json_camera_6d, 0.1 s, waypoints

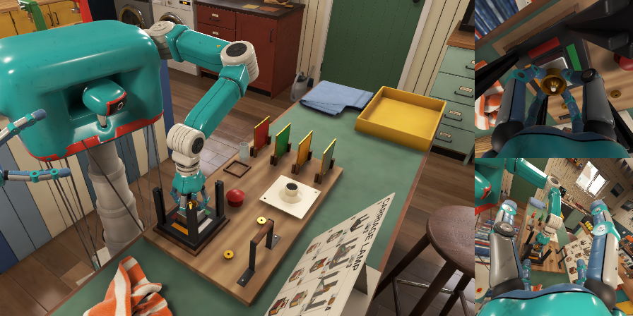R -345 -21 609, 71 -36 61, 66 64 -40, 126, tips 0 -73 123, 72 0 123, 0 72 123, -72 0 123. L -128 129 926, -3 80 60, 25 -58 78, 34, tips 0 24 123, 24 0 123, 0 -24 123, -23 0 123. Camera 1628, 2 -80 -60
{"right": {"position": [-0.345, -0.021, 0.609], "rotation": [0.247, -0.683, -0.688, 0.660, 0.638, -0.397], "gripper": 0.126, "thumb": [0.000, -0.073, 0.123], "index": [0.072, 0.000, 0.123], "middle": [0.000, 0.072, 0.123], "ring": [-0.072, 0.000, 0.123]}, "left": {"position": [-0.128, 0.129, 0.926], "rotation": [-0.967, -0.177, 0.181, 0.251, -0.575, 0.778], "gripper": 0.034, "thumb": [0.000, 0.024, 0.123], "index": [0.024, 0.000, 0.123], "middle": [0.000, -0.024, 0.123], "ring": [-0.023, 0.000, 0.123]}}

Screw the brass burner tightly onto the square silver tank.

{"right": {"position": [-0.345, -0.020, 0.608], "rotation": [0.247, -0.682, -0.688, 0.660, 0.638, -0.396], "gripper": 0.126, "thumb": [0.000, -0.073, 0.123], "index": [0.072, 0.000, 0.123], "middle": [0.000, 0.072, 0.123], "ring": [-0.072, 0.000, 0.123]}, "left": {"position": [-0.128, 0.129, 0.927], "rotation": [-0.968, -0.175, 0.178, 0.247, -0.576, 0.779], "gripper": 0.020, "thumb": [0.000, 0.021, 0.121], "index": [0.019, 0.000, 0.121], "middle": [0.000, -0.019, 0.121], "ring": [-0.018, 0.000, 0.121]}}
